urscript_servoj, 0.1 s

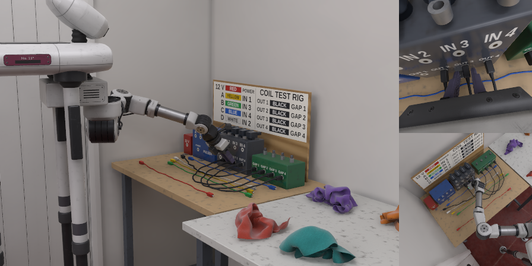R joints -71 99 104 104 119 48 -59, 844 206 59, 63 12 -77, 19 -98 0, 26. Torso joints 619. Base. Camera -157 -1826 617, 38 90 -19, 92 -39 0
servoj([-1.2416, 1.7277, 1.8216, 1.8107, 2.0811, 0.8327, -1.0369])
rq_move(195)
set_torso([0.619])
set_base([0.000, 0.000, 0.0000])

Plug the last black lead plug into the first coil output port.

servoj([-1.2826, 1.7630, 1.7900, 1.8444, 2.0577, 0.8756, -1.0729])
